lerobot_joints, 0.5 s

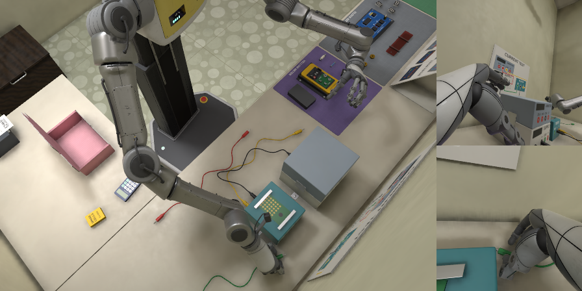R joints 37 45 -62 59 25 -25 96, 765 -409 18, 22 34 -92, 84 -55 0, 11, tips 16 31 123, 18 70 124, 7 47 80, -11 43 72. L joints 26 19 5 61 117 -76 -50, 653 156 166, -10 -95 -30, -68 29 -67, 104, tips 9 10 133, 25 -112 135, 6 -113 135, -11 -113 131. Torso joints 864. Camera 758 -590 1234, -30 30 -91, 81 59 -7
{"right_j1.pos": 37.1, "right_j2.pos": 44.5, "right_j3.pos": -61.8, "right_j4.pos": 59.0, "right_j5.pos": 24.6, "right_j6.pos": -25.4, "right_j7.pos": 95.6, "right_grip.pos": 10, "right_thumb_x.pos": 16.5, "right_thumb_y.pos": 31.4, "right_thumb_z.pos": 122.7, "right_index_x.pos": 18.3, "right_index_y.pos": 69.6, "right_index_z.pos": 123.6, "right_middle_x.pos": 7.0, "right_middle_y.pos": 47.0, "right_middle_z.pos": 80.0, "right_ring_x.pos": -10.9, "right_ring_y.pos": 43.2, "right_ring_z.pos": 71.5, "left_j1.pos": 26.5, "left_j2.pos": 19.4, "left_j3.pos": 4.7, "left_j4.pos": 61.1, "left_j5.pos": 116.8, "left_j6.pos": -76.4, "left_j7.pos": -50.1, "left_grip.pos": 100, "left_thumb_x.pos": 8.8, "left_thumb_y.pos": 9.9, "left_thumb_z.pos": 133.1, "left_index_x.pos": 24.9, "left_index_y.pos": -112.4, "left_index_z.pos": 134.9, "left_middle_x.pos": 6.5, "left_middle_y.pos": -112.6, "left_middle_z.pos": 135.3, "left_ring_x.pos": -11.4, "left_ring_y.pos": -113.2, "left_ring_z.pos": 131.3, "t1.pos": 864.3}

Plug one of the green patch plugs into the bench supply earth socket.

{"right_j1.pos": 36.9, "right_j2.pos": 41.4, "right_j3.pos": -61.4, "right_j4.pos": 53.6, "right_j5.pos": 23.5, "right_j6.pos": -22.7, "right_j7.pos": 94.9, "right_grip.pos": 10, "right_thumb_x.pos": 16.9, "right_thumb_y.pos": 31.4, "right_thumb_z.pos": 122.7, "right_index_x.pos": 18.3, "right_index_y.pos": 70.2, "right_index_z.pos": 123.0, "right_middle_x.pos": 6.2, "right_middle_y.pos": 46.6, "right_middle_z.pos": 79.8, "right_ring_x.pos": -10.9, "right_ring_y.pos": 43.1, "right_ring_z.pos": 71.0, "left_j1.pos": 26.7, "left_j2.pos": 19.4, "left_j3.pos": 4.7, "left_j4.pos": 60.7, "left_j5.pos": 116.8, "left_j6.pos": -76.5, "left_j7.pos": -50.2, "left_grip.pos": 100, "left_thumb_x.pos": 8.8, "left_thumb_y.pos": 9.9, "left_thumb_z.pos": 133.1, "left_index_x.pos": 24.9, "left_index_y.pos": -112.5, "left_index_z.pos": 134.8, "left_middle_x.pos": 6.5, "left_middle_y.pos": -112.5, "left_middle_z.pos": 135.3, "left_ring_x.pos": -11.4, "left_ring_y.pos": -113.2, "left_ring_z.pos": 131.3, "t1.pos": 864.2}
